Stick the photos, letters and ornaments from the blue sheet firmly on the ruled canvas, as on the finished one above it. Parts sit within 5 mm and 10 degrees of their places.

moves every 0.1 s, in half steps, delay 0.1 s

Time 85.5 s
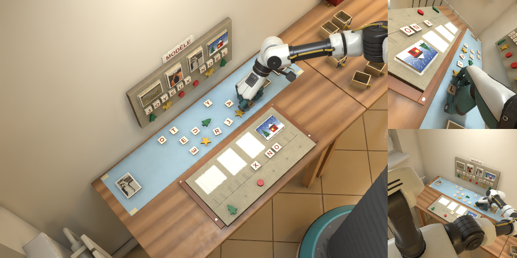C561 R524823448500600500424500435018t517524606i517569607m506543574r490540566l479539559e614748449

Rt501502500i501495500
R501498498t501503500i501495500
Rt501504500i500501500
hold
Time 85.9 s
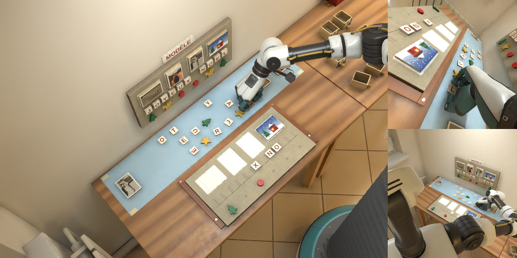C561 R524824448500600500424500435012t517527606i518565608m506543574r490540566l479539559e614749448

R503498499t500504500i500501500
Rt500503500
Rt500503500
R502494496t500499500
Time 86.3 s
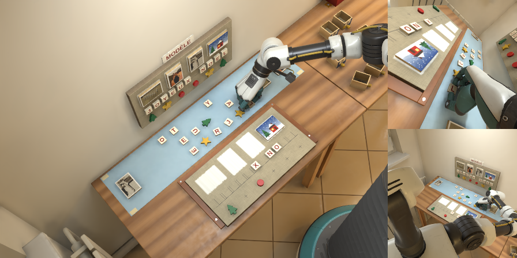C561 R524824448500600500424500435010t518530607i518567608m506543574r490540566l479539559e614749448

R502490496t500501499i500497499m500500499r500501499l500500499
R501486498t500503498i500494498m500500497r500500497l500500497
R501484498t500502498i500496498
R501482498t501504498i501496498m500500497r500500497
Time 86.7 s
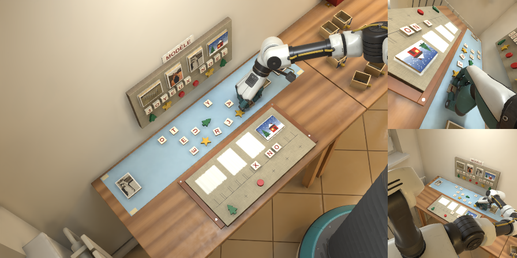C561 R524823448500600500424500435009t517530606i517565607m506543572r490540564l479539557e614748448

R500480496500502500500t501505498i501495498m500500497r500500497l501501498
R493472487500510500500m500500497l501501498
R487466477500522500500t500506498i501494498m500500497r500500497l501501498
R490470472500534500500m500500497l500500498
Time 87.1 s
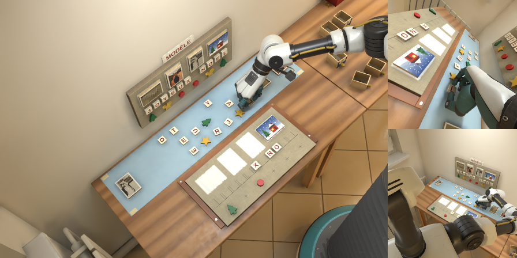C561 R523819446500600500422500438009t518530606i518565607m506543569r490540561l479540555e615745450

R495474472500542500500t500507498m500500497r500501497l500500498
R501480473500546500500
R503482474499548502500t500507497m500500497l500501498
R505484473499548502500
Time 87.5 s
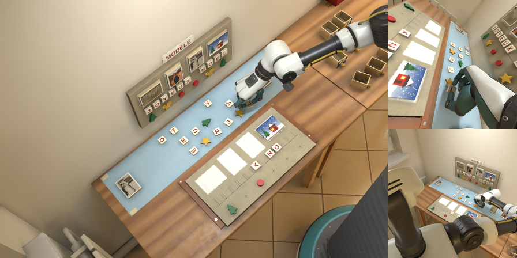C561 R522815442501600500407501463009t518530607i518565608m506543565r490541558l479540553e618738454

R506486472500550500500m500501498r499501499
R506486472500554500500
R508486473500560500500
R510486474501562503500m500501499r500501499l500501499
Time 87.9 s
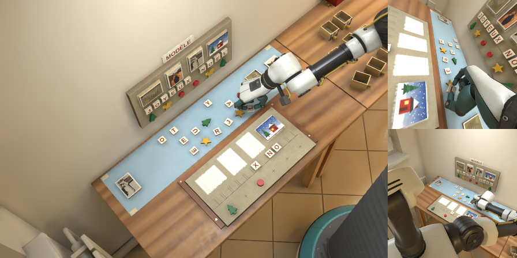C561 R523812436501600500400501497009t518530607i518565608m506544563r490542557l478541551e622739454

R514488471501564503500
R516490470500564500500
R517490468500566500500
R520492468500564500500
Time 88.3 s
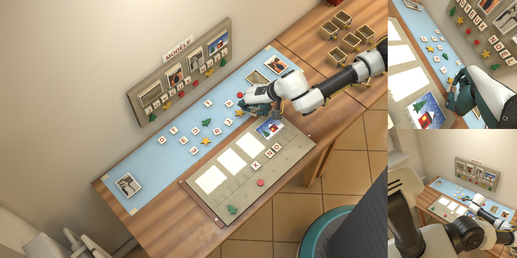C561 R526811431500600500408500540010t518530607i518565608m506545562r490542556l478542551e627756445

R529494459501560498500
R540496447501548498500
R558502436501534498500
R579508431
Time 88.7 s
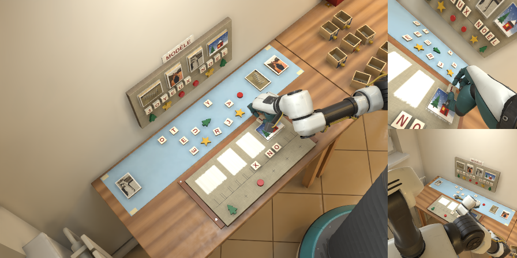C561 R532810422499600500430500571010t518530607i518565608m506545562r490542556l478542551e627777425

R590516440501506498500
R586520460
R572522480
R553520499
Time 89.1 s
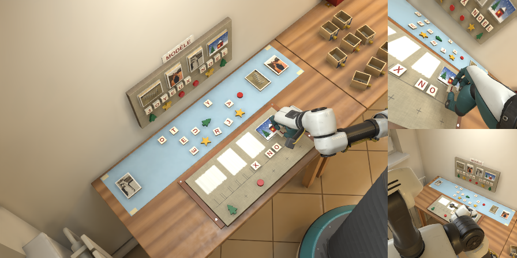C561 R549813412500600500434499575010t518530607i518565608m506545562r490542556l478542551e640785410

R532516508
R515508506
hold
hold
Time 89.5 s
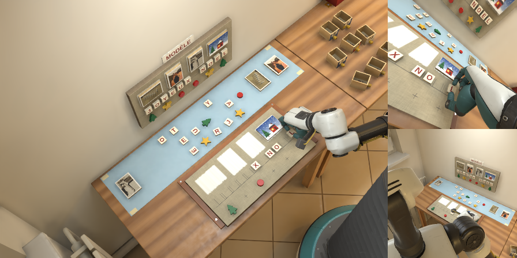C561 R555816413500600500434500575010t518530607i518565608m506545562r490542556l478542551e649782412

hold
hold
R498498499
hold
hold
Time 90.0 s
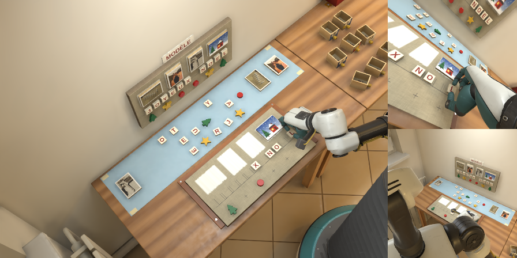C561 R555816413500600500434500575010t518530607i518565608m506545562r490542556l478542551e649782412

hold
R496508495500496500500
R493516496
R495516497500496500500
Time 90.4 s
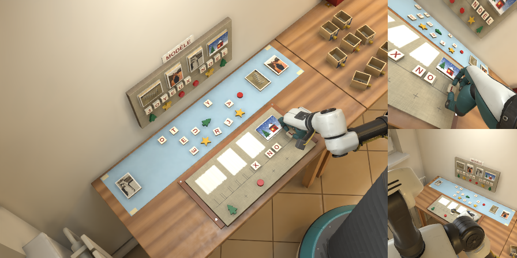C561 R555817413500600500432500574010t518530607i518565608m506545562r490542556l478542551e649782412

R497510496
hold
R499500497
hold
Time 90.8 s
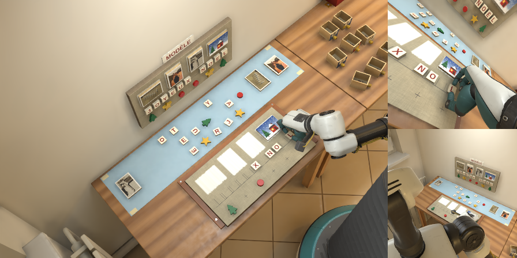C561 R554819413500600500432500573010t518530607i518565608m506545562r490542556l478542551e650783411

hold
Rt500503499i500497499
Rt501500500i500499500
Rt500498500i500502500
Rt500495500i500505500
Rt499495500i500504500m500500501
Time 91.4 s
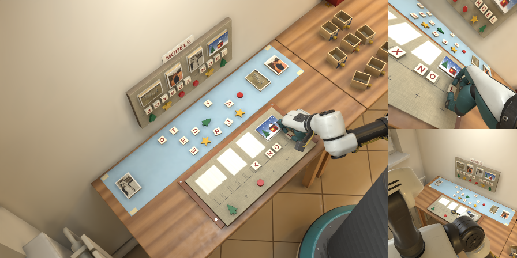C561 R554819413500600500432500573010t518530607i518565608m506545562r490542556l478542551e650783411

Rm500499505r500498503l500499501
Rm500499506r500498506l501498505
Rm500500506r500499505l501497505
R499494497499500497500m500500506r500500503l501498506
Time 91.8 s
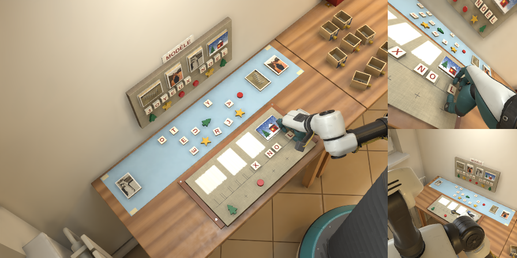C561 R554819413500600500432500573016t517525607i518569608m506544566r490540559l478541552e650783411

R499488497496500495500m500500505r500500502l500500503
R506486489492500493500m500499504r500500502l500500503
R520490479493500492500r500500502
R524494477495500493500r500500502
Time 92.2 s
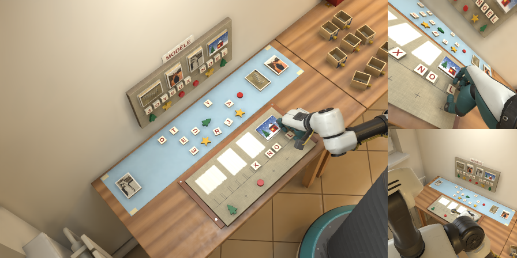C561 R555818413502600497432504573016t517525607i518569608m506544573r490540563l478539558e648782413

R513498484m500500501r500500502l500500501
R504502493498500499500r500500502
R498508499
R498512499
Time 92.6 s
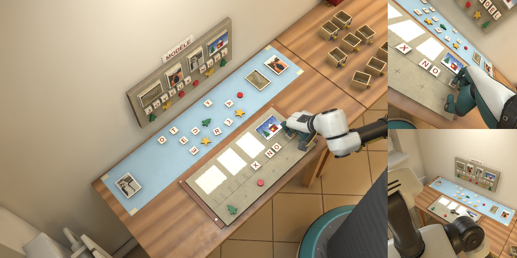C561 R558818409505600495432507573016t517525607i518569608m506543574r490540565l478539559e650783411

R498514499
R500512496i499501501
R502512496
R502508496i499502502
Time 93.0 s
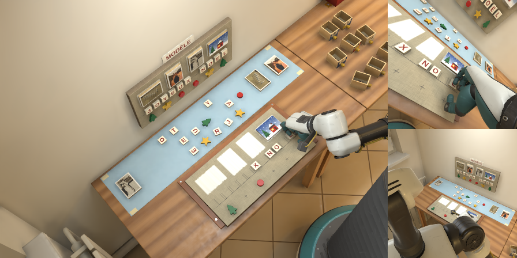C561 R558819410504600495432506573016t517525607i518568606m506543574r490540566l478539559e651783410

R501500498
R501494498i499503503
R501488498
R501486498
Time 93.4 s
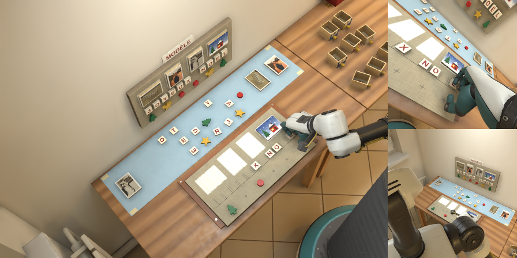C561 R558819410505600495432507573016t517525607i517568607m506543574r490540566l478539559e650783411

hold
Ri500499499
hold
hold
R496482503500502500500t498489503i498511503
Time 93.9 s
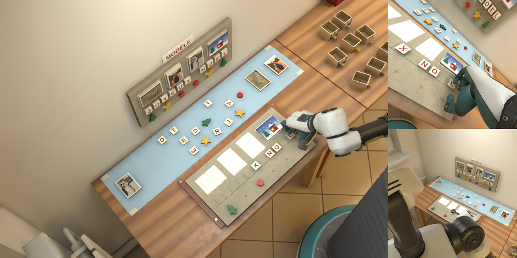C561 R558817410505600495432508573017t517525607i517570608m506543574r490540566l478539559e650782412

R492466514500508500500t497484510i498516511
R482458538499520502500t497485511
R474462563501534503500i500507506
R466470582500548504500t498497503
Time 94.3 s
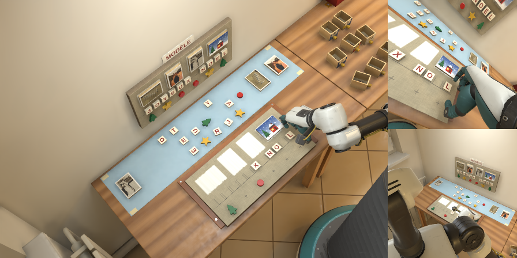C561 R557813413504600494436508577039t515511616i515585618m506543574r490540566l478539559e646779420

R465478588502558505500
R465486585502562505500t501500500
R467492580503564506500
R468496576504564505500
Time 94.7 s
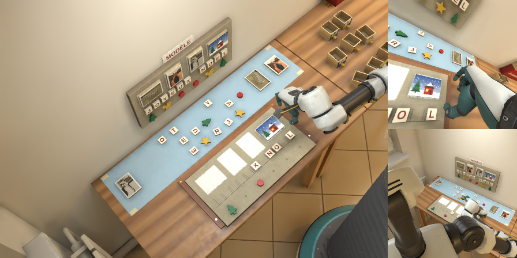C561 R550808431499600493468506595042t513508619i515586619m506543574r490540566l478539559e634765439

R469500574504564505500
R469502574504562505500
R468506578504564505500
R468510583505562503500
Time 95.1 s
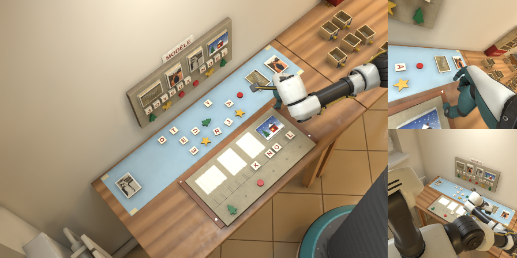C561 R543809447493600498512503599042t515508618i515586619m506543574r490540566l478539559e623766437

R467514585505560503500
R466518582505552503500
R470522570505542503500
R479524550504528500500
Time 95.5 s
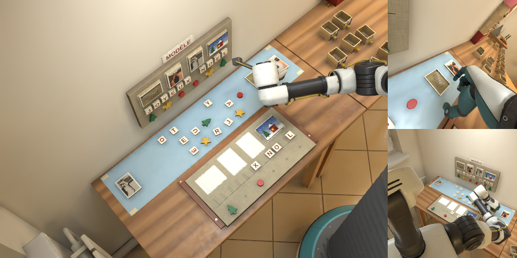C561 R536812464492600503551502586042t515508618i515586619m506543574r490540566l478539559e608768431

R488524530504516500500
R495514513
hold
hold
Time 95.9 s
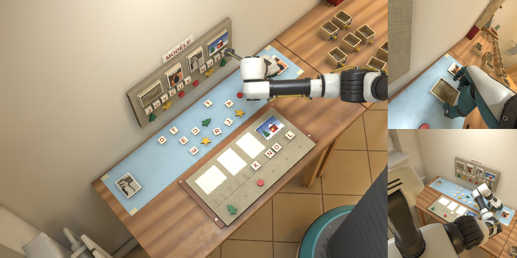C561 R533817472492600506563500578042t515508618i515586619m506543574r490540566l478539559e599768426

hold
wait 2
R503496499
hold
hold
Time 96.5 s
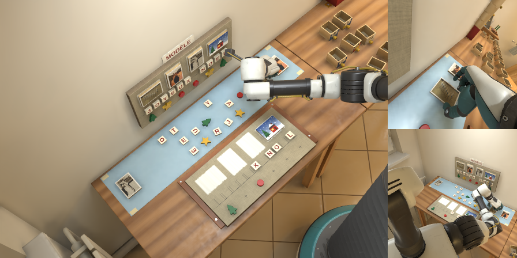C561 R533817472492599507563500578042t515508618i515586619m506543574r490540566l478539559e599768426

hold
R497508501
R495520502
R496524500
R498514499
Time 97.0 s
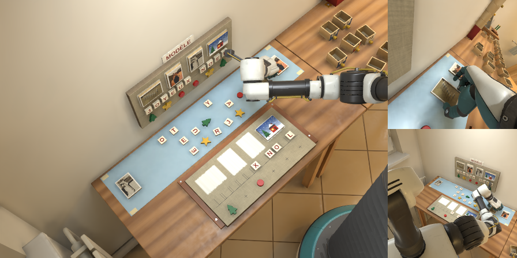C561 R533819473492599507563500578042t515508618i515586619m506543574r490540566l478539559e598769424

R501506498
hold
hold
R501504498t500502497i500495494
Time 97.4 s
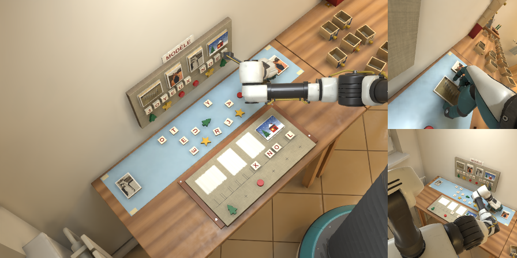C561 R532822473492599507563500578042t515508618i515586619m506543574r490540566l478539559e597769423

R501512498t500505493i500495493
R503514499t501505492i500495492
R503514499t501505493i501496493
Rt500500501i500499500
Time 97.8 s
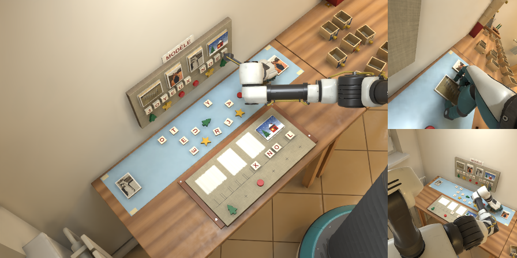C561 R532824473492599506563500578035t515512611i515581611m506543574r490540566l478539559e597770422

Rt500505503i501495502m500500498r500500499l501500499
Rt500510502i501489501m500500497r500500497l501500497
Rt501515500i502486498m500500497
Rm500500497r500500497
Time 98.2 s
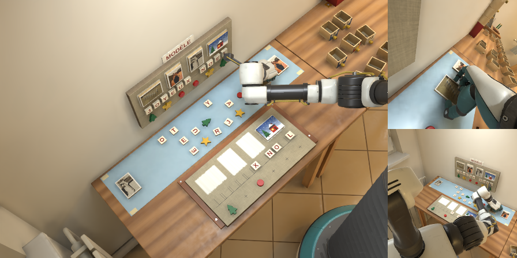C561 R532824473491599507563500578034t515513612i515579612m506543572r490540564l479539558e597770422

Rt501515498i502487496m500500497r500500497l501500498
R504504497t501515497m500500497l501501498
R504502497m500500497r500500497l500501498
R503498499m500500497r500500497l500500498
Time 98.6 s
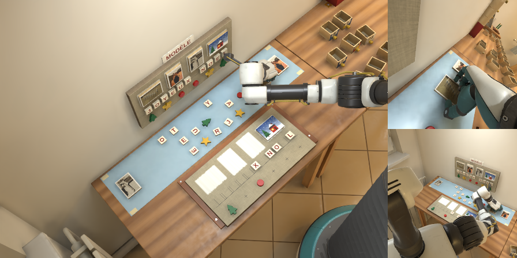C561 R532824473491599507563500578033t516513611i515578611m506544569r490540561l479540555e597770422

R503496499
R503492499t500513498i501490498m500500497r500501498l500501498
R504490497t499508499i501494499m500501498
R504484497t499504500i501498500m500501499r499502500
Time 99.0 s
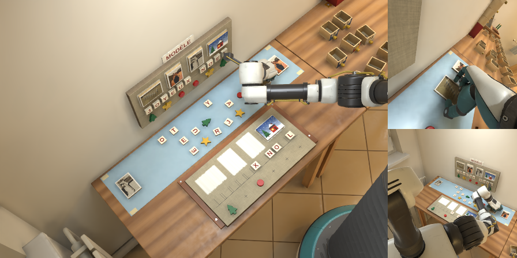C561 R532823473492599507563500578032t516514611i515578611m506544565r490541558l479540553e597770422

R502478496500498500500t500504500i501497499m500500502l500500501
R499466493t500505499i500496498r500500501
R493456483500494500500t500506499i500495498r500500501
R484450459500488500500i500494498
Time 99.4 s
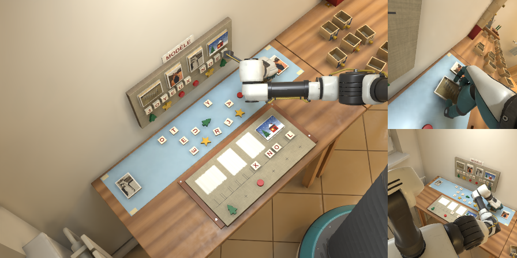C561 R532818472492599507562500578031t515515611i516578610m506544566r490542559l478541553e598769424

R474448435500480500500t501507498i501493498
R464452412500470500500t501508498m500500499
R456460398500462500500t501509498i501492498r500500499
R452470392500456500500t500510498i501491498l500500499
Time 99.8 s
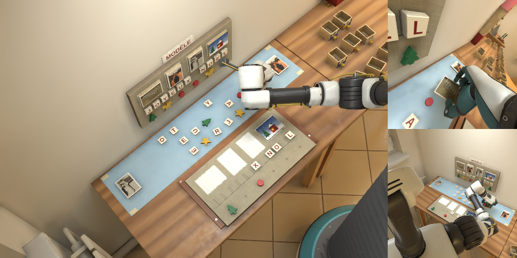C561 R526809458491599505548500588031t515515611i516578610m506544566r490542559l478541553e598771421

R450476388500452500500
R451482389500448500500t501511497i502490497m500501499r500501498
R451488389500446500500
R451490389499444502500t501513497i502488496m500501498l500501499
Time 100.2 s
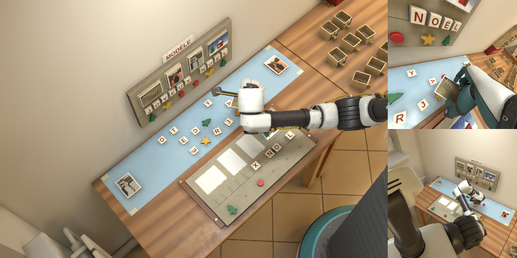C561 R516805436490600502516500599031t515515611i516578610m506544565r490542558l478541552e595777407

R451494389499444502500
R451498386500444500500
R450500388500446500500
R451502386500446500500
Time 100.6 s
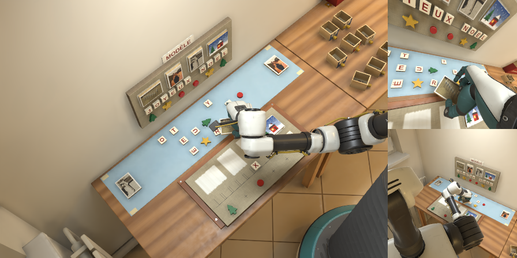C561 R505805414490600498478500598032t515515611i516578610m506545564r490543557l478542552e593781391

R451506389499450502500
R452510392499454502500
R455514395499460502500
R460516407499468502500
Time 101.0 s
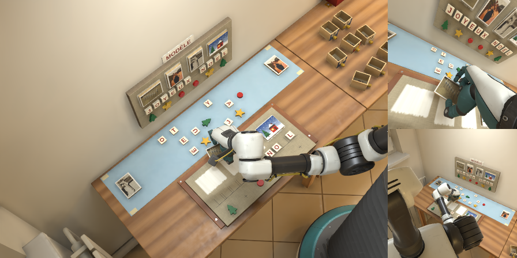C561 R495807392492600495446500584032t515515611i516578610m506545564r490543557l478542552e590781376

R468520421499478502500
R478522445500486500500
R488524464500490500500
R494514485
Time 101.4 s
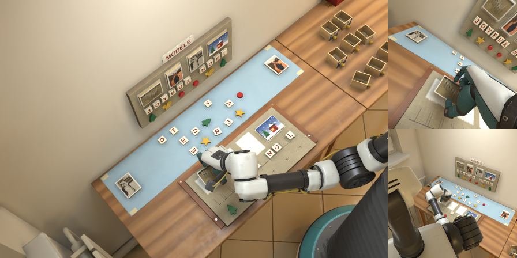C561 R489811378493600494435500576032t515515611i516578610m506545564r490543557l478542552e588779366

hold
hold
R503496499
hold
R503506499497494501500
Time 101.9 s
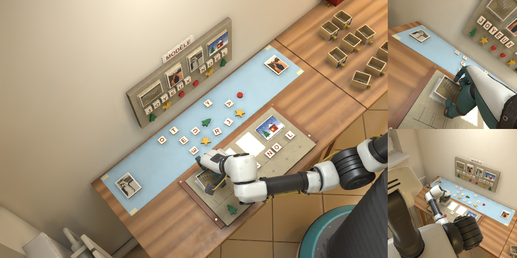C561 R488813377492599493434500575032t515515611i516578610m506545564r490543557l478542552e588779365

R501520498492484502500
R501526498492482502500
R501518498
R501508498499496502500
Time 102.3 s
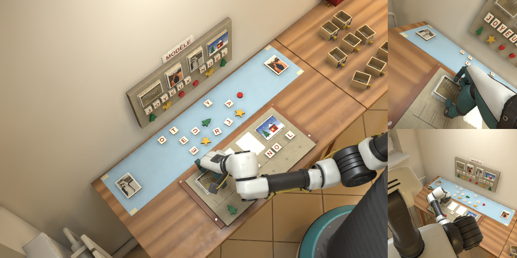C561 R488817376492599488427502568032t515515611i516578610m506545564r490543557l478542552e589780368

hold
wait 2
Rt501507499i501494499
Rt500501500i500499500
Rt500498504i500502504
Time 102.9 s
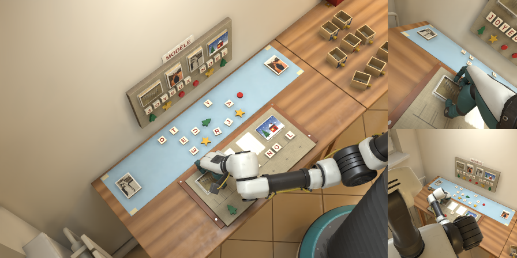C561 R488818376492599488427502568032t515515611i516578610m506545564r490543557l478542552e590781368

Rt500496506i500503506
Rt499496505i500504505
Rt498498503
Rt500500501i500500501
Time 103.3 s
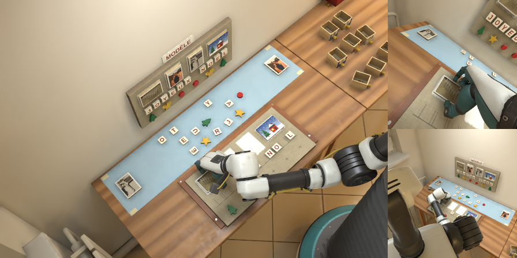C561 R488818376492599488427502568037t515511617i516582616m506545564r490543557l478542552e590781368

Rt499500500
R503490499501500498500t501500499
R501480498500500496500t500500499
R507470492500500491500t501500500
R521470482501500485500t500499500i499502500m500499505r500500503l501498503
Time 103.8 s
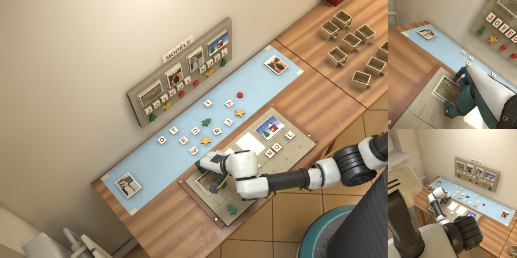C561 R488817376493599488427503568037t515511616i516582617m506545564r490543557l478542552e589780368

R532478474502498480500t500498500m500498507r500499504l500499503
R534490471502498476500m500498508l501498505
R527498476501498478500i500502500m500500506r500497504l500500503
R516500488t500499500r500498504l500500503
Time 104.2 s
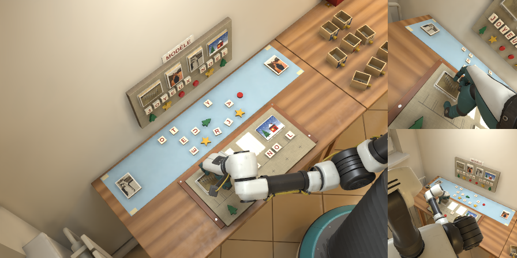C561 R493813372506599489427512567038t515510616i515583617m506543570r490542560l478540555e587778364

R506504497l500500502
R503508499m500500501r500500502
R503510499r500500502l501500501
R501510498l501500501
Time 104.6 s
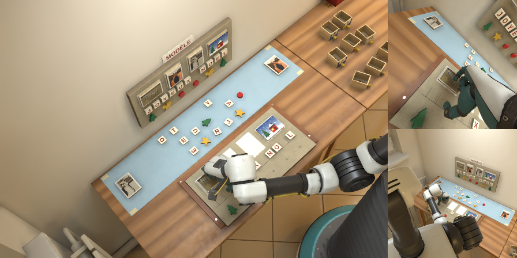C561 R495815371512599489428516567040t515509616i515585617m506544574r490540564l478540558e587778363

R504510497r500501501
R504510497i500501501l500499501
R504506497
R504500497i500502502
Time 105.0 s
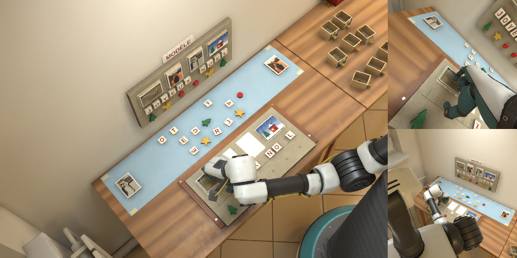C561 R495815371510599490427515567040t515509616i515584616m506543574r490540566l479539559e587778363

R504492497
R504486497
R504486497
R501488498
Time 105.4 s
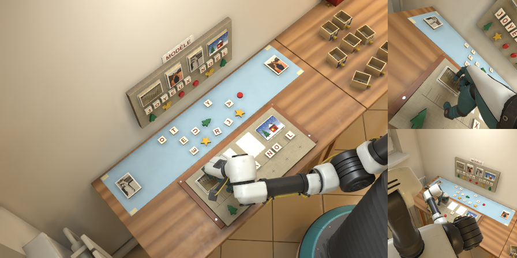C561 R495815371511599489427516567041t515509616i515585618m506543574r490540566l478539560e587778363

Ri500500499
hold
hold
R502482505t500503496i500495493
R500466516503496499500t501510492i501491494
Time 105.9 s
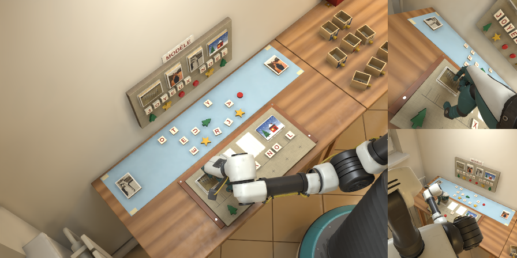C561 R495814371512599489427516567040t515509616i515585617m506543574r490540566l478539560e586778363

R498458540505484498500t500505499i500495500m500500499r500500499l501500499
R497462567508472498500t500500497i500497496m500500501r500500501l501500500
R496474591514460496500t500500495i500499495m500500501r500500501
R493482604517450498500m500500501
